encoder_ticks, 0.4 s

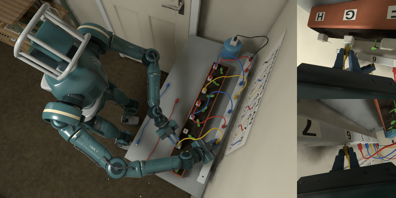R joints 73 30 -83 52 122 -27 -50, 729 -156 976, 64 59 -49, -67 74 1, 14. L joints 66 2 -93 78 13 -42 66, 544 -186 933, 66 -57 -50, 66 75 1, 14. Torso joints 442. Base. Camera 575 -380 2026, -20 35 -92, 97 21 -13
2875,2394,1103,2640,3440,1741,1483,14,2796,2066,985,2936,2194,1574,2803,14,442,0,0,2048

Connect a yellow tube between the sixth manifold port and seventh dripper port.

2844,2369,1133,2591,3451,1727,1433,0,2781,2055,969,2900,2176,1600,2820,0,440,0,0,2048
